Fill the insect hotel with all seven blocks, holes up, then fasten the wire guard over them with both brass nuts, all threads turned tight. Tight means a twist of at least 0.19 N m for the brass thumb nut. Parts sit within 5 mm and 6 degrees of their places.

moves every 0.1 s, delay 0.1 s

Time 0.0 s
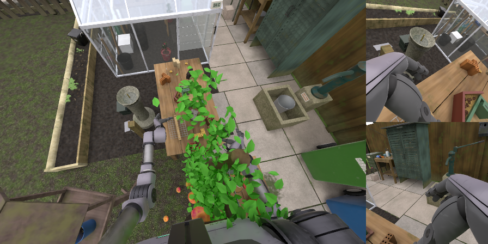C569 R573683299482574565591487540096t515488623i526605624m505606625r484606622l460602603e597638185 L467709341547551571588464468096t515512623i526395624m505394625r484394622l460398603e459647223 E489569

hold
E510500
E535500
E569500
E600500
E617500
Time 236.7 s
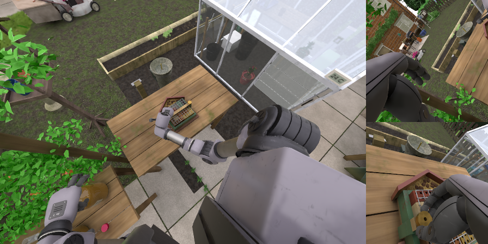C569 R474710338498600498517502598022t514527625i522564625m505564625r488543556l472540550e538651266 L410634230471594518518524405072t515496624i524410626m505410625r489460566l473462559e479650175 E440569

R501502499499556499500
R501501499499556499500
R500501499498555498500
R500502500498555498500
R500502500498555499500
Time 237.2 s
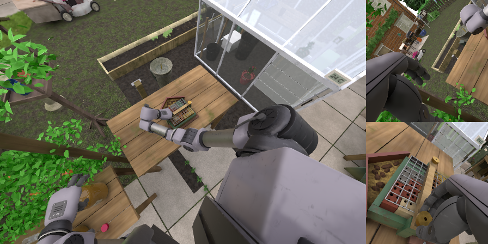C569 R474710338498600499592502539022t514527625i522564625m505564625r488543556l472540550e516641280 L410634230471594518518524405072t515496624i524410626m505410625r489460566l473462559e479650175 E440569

R500501499499552499500
R501501499499533499500
R500501499499513500500
hold
Rt504513497
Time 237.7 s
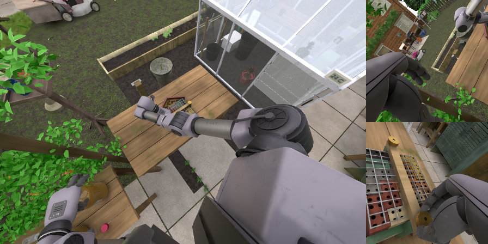C569 R474710338499600499598501480022t514527625i522564625m505564625r488543556l472540550e503628294 L410634230471594518518524405072t515496624i524410626m505410625r489460566l473462559e479650175 E440569

Rt503510498i499493498m500497499
Rt501503499i500497499m500499499
R500501500t499500500i500501500m500501500
Rt499499500
Ri500501500m500501500
Rt500499500i500501500m500501500
Rt500497500i500503500m500504500
Rt501495500i501506500m500506500r500499503l500499503
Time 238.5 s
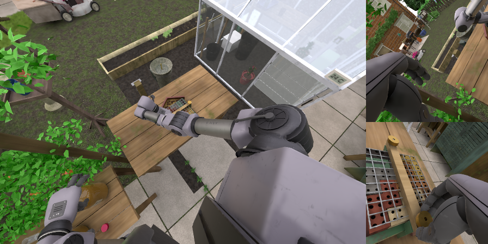C569 R474710338499600499598501480027t513524625i522566625m505566625r488543556l472540550e503628295 L410634230471594518518524405072t515496624i524410626m505410625r489460566l473462559e479650175 E440569

Rt501497500r500499505l501498505
Rt501499500i500503500r500499505l501498506
R500499500500499500500r500499506l500498505
R500499500501492500500r500499505l500499504
R500499499501482499500r500499504
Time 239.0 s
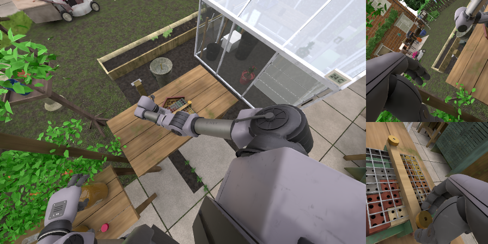C569 R474710338499600499598501482036t514521625i523572625m505572625r489541563l473538557e504629293 L410634230471594518518524405072t515496624i524410626m505410625r489460566l473462559e479650175 E440569

R500500498501467499500
R500500499501455500500
R501500499500449500500
R501500500501447500500
R500500500501447500500
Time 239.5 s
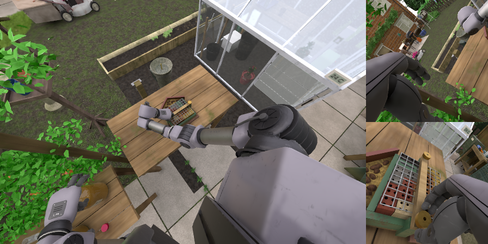C569 R474709338500600499586501551036t514521625i523572625m505572625r489540566l473537559e518643277 L411634230471594518518524405072t515496624i524410626m505410625r489460566l473462559e479650175 E440569

R500500499501448500500
R500500500501447500500
R500500500501447501500
R500500500501448501500
R500500500500448501500
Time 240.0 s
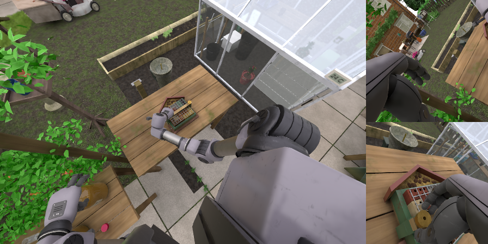C569 R474709338500600499517501598036t514521625i523572625m505572625r489540566l473537559e536650267 L410634230471594518518524405072t515496624i524410626m505410625r489460566l473462559e479650175 E440569

R500500501500447501500
R500499501500448501500
R500499501500448501500
R500499500500447501500
R499499500500447501500
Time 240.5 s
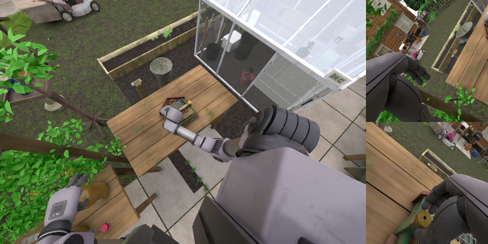C569 R474709338501600500424501565036t514521625i523572625m505572625r489540566l473537559e556653274 L410634230471594518518524405072t515496624i524410626m505410625r489460566l473462559e479650175 E440569

R499499500499447501500
R499499501499448501500
R499499501499448501500
R499499500498447500500
R499499501498446500500
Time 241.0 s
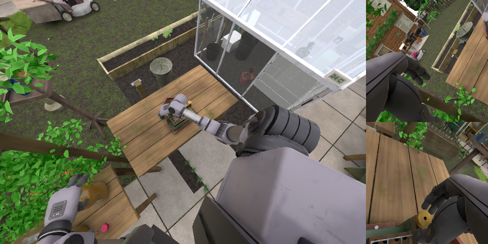C569 R474710338501600501401501485036t514521625i523572625m505572625r489540566l473537559e558650292 L411634230471594518518524405072t515496624i524410626m505410625r489460566l473462559e479650175 E440569

R499498501499446501500
R499499500499448500500
R499499500499448499500
R498498500499449499500t501503500i500499500m500499500
R499499500499460500500t501506500i500496500m500495500
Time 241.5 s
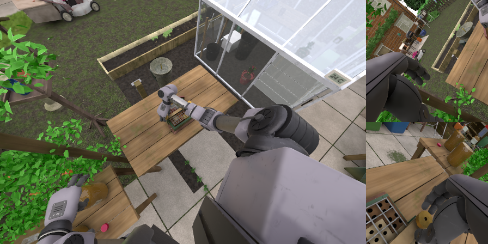C569 R474709338500600501465501406036t514521625i523572625m505572625r489540566l473537559e529638307 L410634230471594518518524405072t515496624i524410626m505410625r489460566l473462559e479650175 E440569

R500500499499474499500t500506500i500496500
R501501499499487499500t500505500i500496500m500495500
Rt500500499i500496500m500495500
R500501499500506499500t500500499i500496500m500495500
R500501499500516499500i500495500m500501500
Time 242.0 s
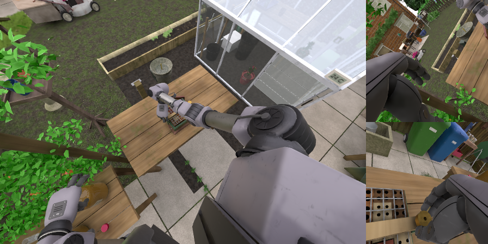C569 R474710338499600500498500400026t515526625i522567625m505566625r489540566l473537559e521633308 L410634230471594518518524405072t515496624i524410626m505410625r489460566l473462559e479650175 E440569

R500500500500532500500t500505500i500499500m500499500
R500500501500546501500t501511498i500498499m500497498r500500499l500500499
R501500500500553501500t502515496i500495498m500493497r500500497l500500497
R500500499500554501500t502514496i499493498
R500500499500556501500t502514497i499492498m500493498r500500497l500500498
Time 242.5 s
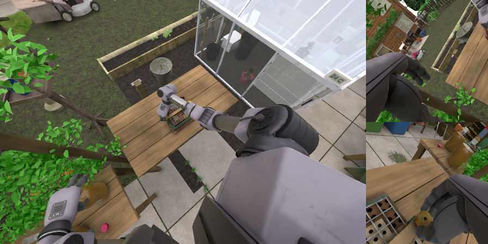C569 R474710338501600501433501426023t514528624i522566625m505565625r489540564l473538557e546645303 L410634230471594518518524405072t515496624i524410626m505410625r489460566l473462559e478650175 E440569

R500500499500555501500r500500497l500500498
R500500499500556501500l500500498
R500500500500555501500t503514496r500500497l500500498
R500500500500555501500
R500500500501555500500m500492497r500501497l500501498
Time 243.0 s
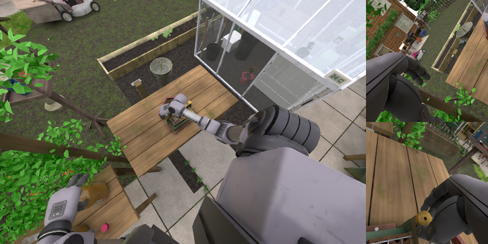C569 R474710338500600499401501517022t514528624i522566625m505565625r489540559l473537554e559652283 L410634230471594518518524405072t515496624i524410626m505410625r489460566l473462559e479650175 E440569

R500500500501554500500
R500500499501556500500
R500500500501554499500r500501499l500501499
R500500500501555499500
R500500500501555499500
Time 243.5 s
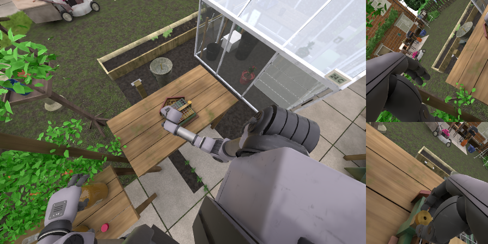C569 R474710338500600499460501592022t515528624i522566625m505564625r488542557l473539552e547653266 L410634230471594518518524405072t515496624i524410626m505410625r489460566l473462559e479650175 E440569

R500500500501554499500r500501499l500501499
R500500500501554499500
R500500500500555499500
R500500500500555499500
R500500500500555499500
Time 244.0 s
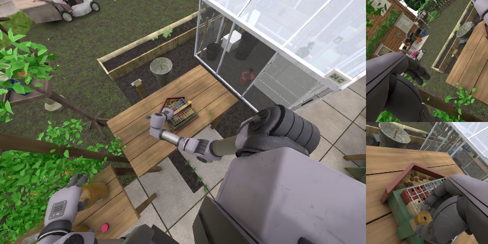C569 R474710338499600500554501584022t515528624i522565625m505564625r488543556l472540551e524646272 L411634230471594518518524405072t515496624i524410626m505410625r489460566l473462559e479650175 E440569

R500500500499555499500
R500500500499554500500
R500500500499554500500
R501500500499550500500
R501499500499533500500
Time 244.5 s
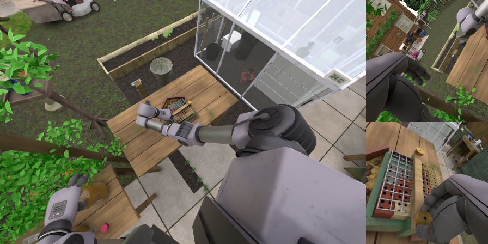C569 R474710338500600501600500501022t515527624i522565625m505564625r488543556l472540551e505631291 L410634230471594518518524405072t515496624i524410626m505410625r489460566l473462559e479650175 E440569

hold
R501500500499502500500
hold
Rm500495498
Rt501511498i500495499m500496499
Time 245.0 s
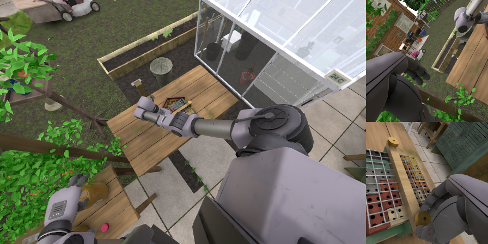C569 R474710338500600500598500481022t515527624i522565625m505563625r488543556l472540551e503628294 L410634230471594518518524405072t515496624i524410626m505410625r489460566l473462559e479650175 E440569

Rt500504499i500498499m500499499
Rt500499500i500501500m500500499
R500500500m500501500
Ri500501500m500501500
Rt501500500i500501500m500501500
Rt500497500i500503500m500503500
Rt500495500i500505500m500507500r500499503l500499502
Rt500496500r500498506l501498505
Rt500499500r500497507l501498506
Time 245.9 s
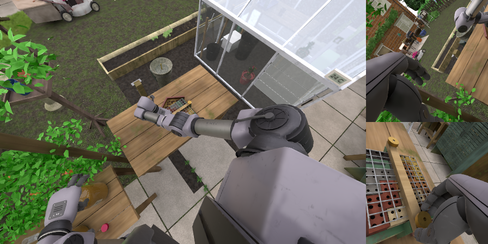C569 R474710338500600500598500481035t515521624i523571625m505571625r488542558l473539553e503628294 L410634230471594518518524405072t515496624i524410626m505410625r489460566l473462559e479650175 E440569

R500500500500499500500t500501500i500501500r500498506l500499505
R500499500500492500500r500499504l500500504
R500498500500482500500r500500503
R500499499500467500500
R500500499500455500500
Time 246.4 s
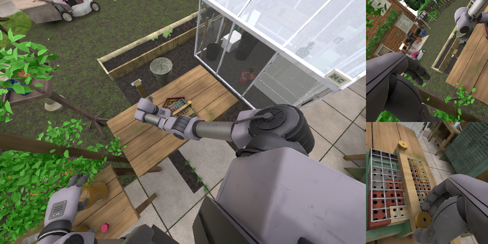C569 R474709338500600500600500500035t515522624i523572625m505572625r489540565l473538559e505631291 L410634230471594518518524405072t515496624i524410626m505410625r489460566l473462559e479650175 E440569

R500501499501450500500
R500501499501448500500
R500500500501447500500
R500500500501446500500
R500500500501448501500
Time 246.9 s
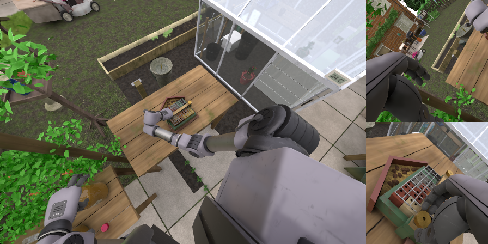C569 R474709338500600499561500579035t515522624i523572625m505572625r489540566l473538559e522645273 L411634230471594518518524405072t515496624i524410626m505410625r489460566l473462559e479650175 E440569

R500500500501446501500
R500500500501448501500
R500500501500448501500
R500499501500447501500
R500499501501447501500
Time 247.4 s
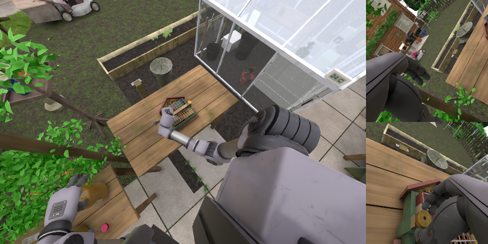C569 R474709338501600499470501595035t515522624i523572625m505572625r489540566l473538559e544652265 L410634230471594518518524405072t515496624i524410626m505410625r489460566l473462559e479650175 E440569

R499500500500448501500
R499500500500447501500
R499499501500447501500
R500499500499447501500
R499499500499447501500
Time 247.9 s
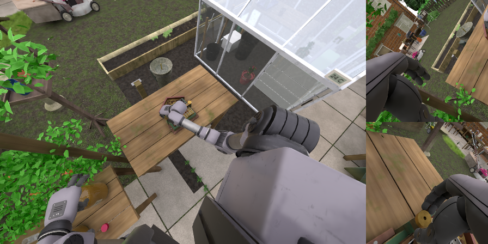C569 R474710338501600501405501530035t515522624i523572625m505572625r489540566l473538559e558653278 L410634230471594518518524405072t515496624i524410626m505410625r489460566l473462559e479650175 E440569

R498499501499448500500
R499499501498447500500
R499499501498447500500
R499499501499447500500
R499499500499448500500
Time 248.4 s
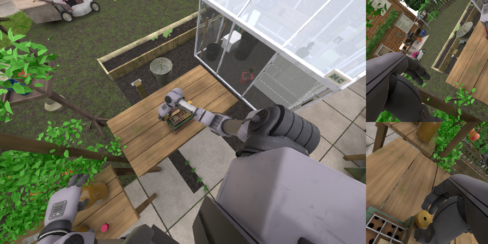C569 R474710338500600501421501439035t515522624i523572625m505572625r489540566l473538559e551647300 L411634230471594518518524405072t515496624i524410626m505410625r489460566l473462559e479650175 E440569

R499498500499448500500
R499499500499450499500t500502500i500499500m500499500
R499499499499460499500t500505500i500495500m500495500
R498499499499473499500t500505500
R500501500499486499500t500505500i500495500m500495500
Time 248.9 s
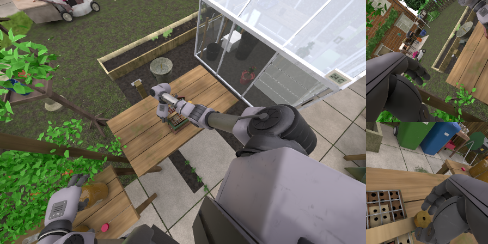C569 R474709338499600501491500400030t515525624i522569625m505569625r489540566l473538559e525636307 L410634230471594518518524405072t515496624i524410626m505410625r489460566l473462559e479650175 E440569

R500501500500496499500t500499500i500495500m500495500
R500501499500506499500t500499500i500499500m500495500
R500501499500516500500t500502500i500499500m500499500
R500500501500532500500t501510498i500498499m500500499r500500499l500500499
R501501501500546500500t501515496i500494498m500498498r500500497l500500497
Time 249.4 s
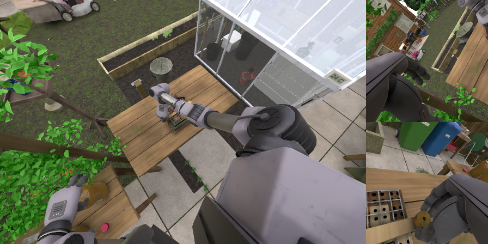C569 R474710338500600501474501403025t515526625i522567626m505565625r489540566l473538559e528637307 L410634230471594518518524405072t515496624i524410626m505410625r489460566l473462559e479650175 E440569

R501501499500553500500t502515496i499492498m500494498
R501500499499556501500m500494498r500500497l500500498
R500500499499555501500i499491498m500494498r500500497l500500498
R500500499500554501500l500500498
R500500499500556501500r500500497l500500498
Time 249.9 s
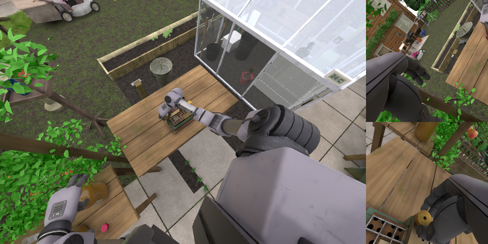C569 R474710338501600500409501458022t514528624i522566625m505564625r489540561l473538555e551647300 L410634230471594518518524405072t515496624i524410626m505410625r489460566l473462559e479650175 E440569

R500500499501557501500
R500500499501555501500i499492498r500501497l500501498
R500500499501554501500
R500500499501555500500
R499500499501556500500t503513497r500501499l500501498
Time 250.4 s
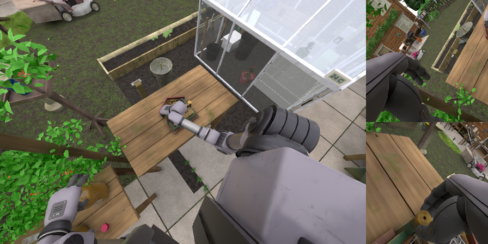C569 R474710338500600499422501563022t514528624i522566626m505564625r488541557l473539553e556653273 L410634230471594518518524405072t515496624i524410626m505410625r489460566l473462559e479650175 E440569

R499500499501555500500
R499500500501556499500
R499500500500556499500r500501499l500501499
R499500500501556499500
R499500500501555499500
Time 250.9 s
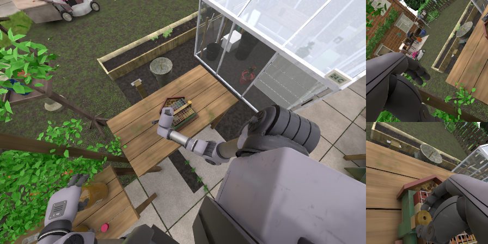C569 R474710338499600499511501599022t515528624i522566626m505564625r488542556l472540550e538651266 L411634230471594518518524405072t515496624i524410626m505410625r489460566l473462559e479650175 E440569

R499500500500555499500
R499500500500555499500
R499500501500556499500
R500500501500556499500
R500499501499555499500
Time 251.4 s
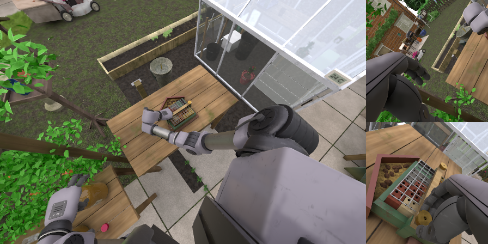C569 R474710338499600501589501545022t514528624i522566625m505564624r488543556l472540550e515641280 L410634230471594518518524405072t515496624i524410626m505410625r489460566l473462559e479650175 E440569

R500499501499556499500
R500499501499552499500
R501499500499533499500t504514497
hold
hold
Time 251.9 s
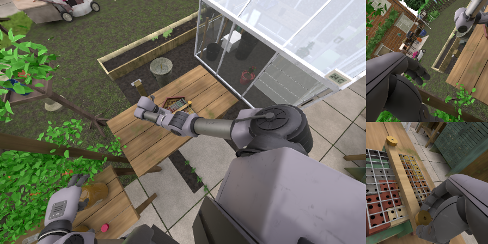C569 R474710338500600500597500478022t515527624i522566625m505564625r488543556l472540550e503627294 L410634230471594518518524405072t515496624i524410626m505410625r489460566l473462559e479650175 E440569

hold
R501500501t502511497i499494498m500497499
Rt501504499i500498499m500499499
Rt500499500i500501500m500501500
hold
R500499501i500501500m500501500
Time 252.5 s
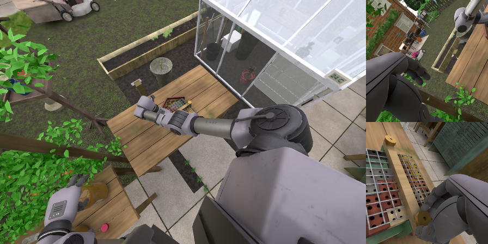C569 R474710338500600500597500477026t515525625i522567625m505565625r488543556l472540550e502626295 L410634230471594518518524405072t515496624i524410626m505410625r489460566l473462559e479650175 E440569

Rt501500500i500501500m500501500
Rt501497500i500503500m500503500
Rt500495500i500505500m500507500r500499503l500499503
Rr500498506l501498505
Rt499499500m500503501r500497507l501498506
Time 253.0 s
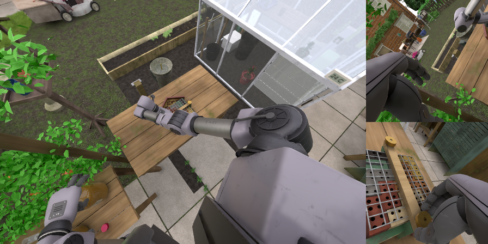C569 R474710338500600500597500477035t515521625i523571625m505571625r488541559l472539553e502626295 L410634230471594518518524405072t515496624i524410626m505410625r489460566l473462559e479650175 E440569

R500500500500499500500r500499506l500498505
R500499500500492500500r500500504l500499504
R500499499500482500500
R500500499500468500500
R500500499500455500500r500500501
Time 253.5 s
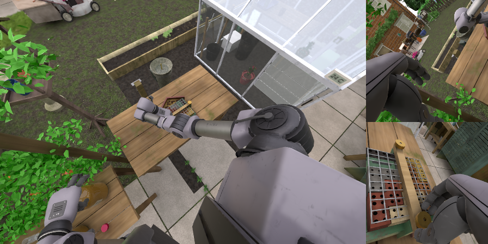C569 R474709338500600500600500503035t515522625i523572625m505571626r489540565l473537559e506632290 L410634230471594518518524405072t515496624i524410626m505410625r489460566l473462559e479650175 E440569

R501500499500448500500
R501500499501447500500
R500500500501448501500
R500500500501447501500
R500500500501448500500
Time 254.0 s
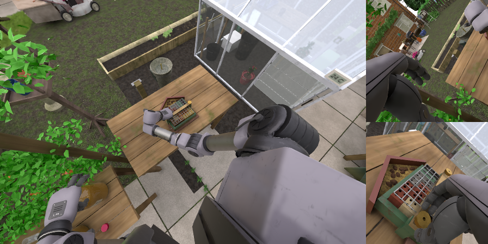C569 R474709338500600499557501582035t515522625i523572625m505571626r489540566l473537559e526647271 L410634230471594518518524405072t515496624i524410626m505410625r489460566l473462559e479650175 E440569

R500500500501447500500
R500500500501447501500
R500500500501447501500
R500500500500448501500
R499500501500448501500
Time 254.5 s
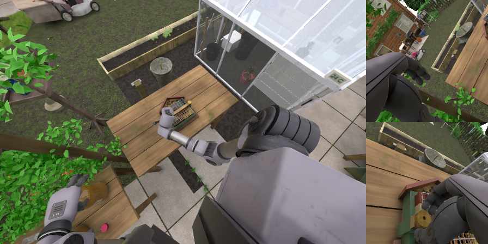C569 R474709338501600500473501596035t515522625i523572625m505571626r489540566l473537559e543652265 L410634230471594518518524405072t515496624i524410626m505410625r489460566l473462559e479650175 E440569

R500500501500448501500
R500500501500447501500
R499499501499447501500
R499499500499447501500
R499499500499448501500
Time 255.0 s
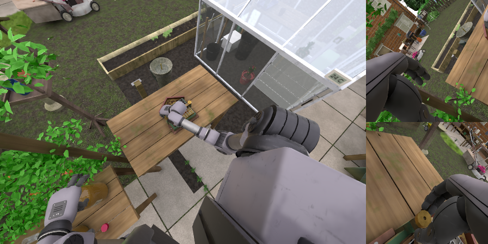C569 R474710338501600501403501526035t515522625i523572625m505571626r489540566l473537559e559652282 L410634230471594518518524405072t515496624i524410626m505410625r489460566l473462559e479650175 E440569

R499499500499446501500
R499499501499447501500
R499499501498447500500
R499499500498447500500
R498498501499447500500
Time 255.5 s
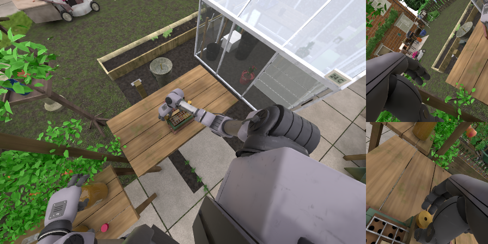C569 R474710338500600501418501443035t515522625i523572625m505571626r489540566l473537559e552647299 L410634230471594518518524405072t515496624i524410626m505410625r489460566l473462559e479650175 E440569

R499499501499447500500
R499499500499449499500t500503500i500498500m500498500
R499499499499460499500t500506500i500495500m500494500
R499500498499473499500t500506500
R500501499499486499500t500506500i500495500m500494500
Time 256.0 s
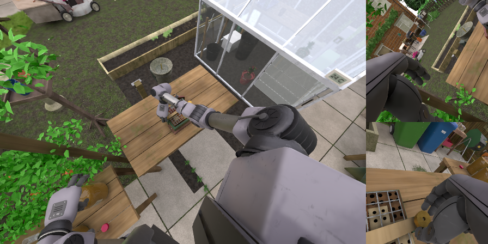C569 R474710338499600500487500401028t515525625i522569625m505568626r489540566l473537559e526636307 L410634230471594518518524405072t515496624i524410626m505410625r489460566l473462559e479650175 E440569

R500501500500496499500t500501500i500495500m500494500
R500501499500506499500t500500499i500495500m500499499
R500501499500516500500t500506498i500498499m500497498
R500501501500532500500t501514497i500498499m500496498r500500498l500500499
R500500501500546500500t502519495i500496498m500494498r500500497l500500497
